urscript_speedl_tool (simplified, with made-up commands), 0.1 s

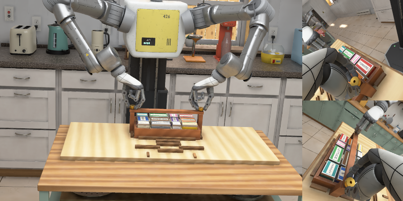R -49 576 1960, 0 100 1, 99 0 -13, 18, tips 16 32 134, 26 66 136, 7 66 135, -11 46 61. L 246 575 1981, 0 100 -1, 97 0 -25, 18, tips 16 -33 134, 25 -68 135, 7 -66 134, -11 -45 61. Base. Camera 715, 1 27 96, 100 -5 0

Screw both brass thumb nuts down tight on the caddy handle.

right: speedl(in_tool([-0.004, 0.004, 0.000, -0.02, 0.02, 2.07]), a=5)
right: rq_move(249)
right: set_thumb([0.000, 0.000, 0.000])
right: set_index([0.000, 0.000, 0.000])
right: set_middle([0.000, 0.000, 0.000])
right: set_ring([0.000, 0.000, 0.000])
left: speedl(in_tool([0.000, 0.000, 0.000, 0.02, 0.00, 2.09]), a=5)
left: rq_move(247)
left: set_thumb([0.000, 0.000, 0.000])
left: set_index([0.000, 0.000, 0.000])
left: set_middle([0.000, 0.000, 0.000])
left: set_ring([0.000, 0.000, 0.000])
set_base([0.000, 0.000, 0.00])
